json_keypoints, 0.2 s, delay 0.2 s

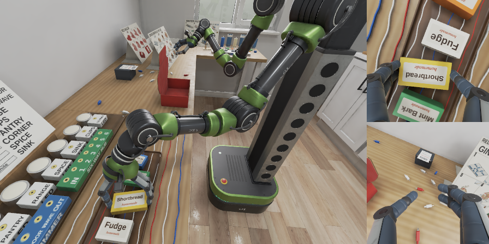R 553 -385 195, 85 3 -53, 26 -90 36, 40, tips 0 -29 146, 12 28 147, -12 28 146. L 596 594 26, -9 28 -96, 97 25 -2, 97, tips 0 51 146, 12 -60 146, -12 -66 146. Base. Camera 436 817 506, 3 -79 -62, -100 -7 4
{"right": {"points": [451.5, -388.0, 259.0, 545.4, -357.5, 184.4, 560.7, -411.5, 205.8], "thumb": [0.0, -29.3, 145.8], "index": [11.5, 27.9, 146.8], "middle": [-11.5, 27.7, 146.4]}, "left": {"points": [606.4, 560.5, 140.9, 652.5, 608.4, 25.1, 539.2, 579.2, 27.1], "thumb": [0.0, 50.9, 145.8], "index": [11.5, -60.5, 146.2], "middle": [-11.5, -66.1, 145.8]}, "base": [0.0, 0.0, 0.000]}

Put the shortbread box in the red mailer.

{"right": {"points": [452.8, -386.9, 258.9, 546.6, -356.3, 184.1, 562.0, -410.6, 205.6], "thumb": [0.0, -29.3, 145.9], "index": [11.5, 27.8, 146.9], "middle": [-11.5, 27.6, 146.1]}, "left": {"points": [605.7, 560.3, 167.8, 646.0, 606.8, 53.0, 548.3, 581.3, 52.9], "thumb": [0.0, 38.0, 145.7], "index": [11.5, -38.0, 147.3], "middle": [-11.5, -49.9, 149.0]}, "base": [-0.1, 0.0, 0.000]}
